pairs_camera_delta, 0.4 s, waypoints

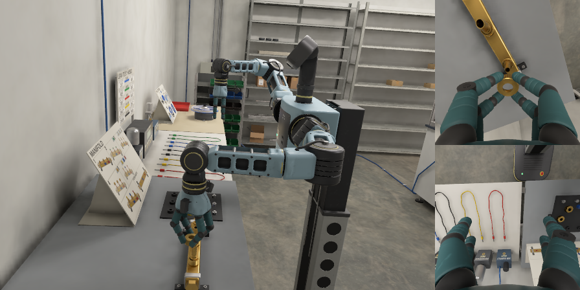R 6 -150 1605, -6 95 30, 0 30 -95, 112, tips 19 -66 131, 19 66 131, -19 66 131, -19 -66 131. L -67 238 874, -7 95 30, 88 20 -44, 12, tips 19 14 129, 19 -14 130, -19 -13 130, -19 14 130. Base. Camera 639, 7 -95 -30

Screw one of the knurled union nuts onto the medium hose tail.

R: position x=+0 y=+0 z=+0 | L: position x=+6 y=+20 z=+23 grip=-12 thumb thumb_x=-1 thumb_y=-9 thumb_z=-4 index index_x=+1 index_y=+17 index_z=-7 middle middle_x=+1 middle_y=+16 middle_z=-7 ring ring_x=+1 ring_y=-17 ring_z=-7 | base forward=+0 left=+0 turn_left=+0.0
